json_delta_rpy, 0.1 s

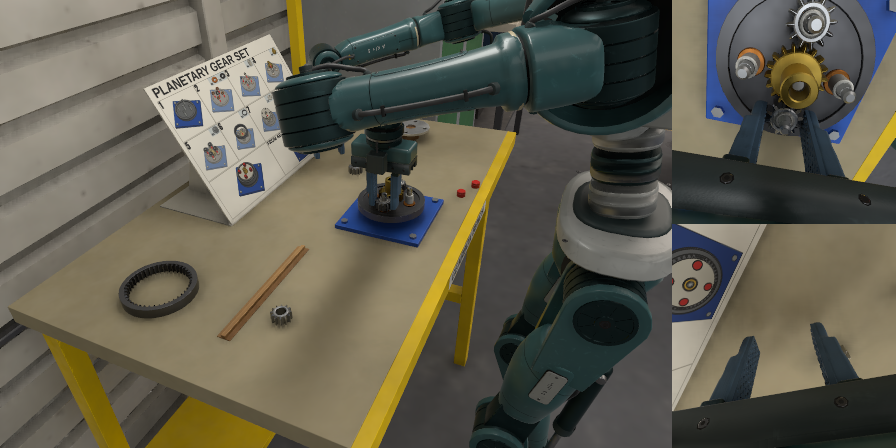R 571 -142 44, 1 0 -100, -71 -70 0, 50. L 362 43 58, -1 1 -100, -100 -1 0, 32. Base. Camera 58 828 563, 39 -74 -55, -90 -44 -4

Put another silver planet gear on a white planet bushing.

{"left": {"grip": 0.43}}
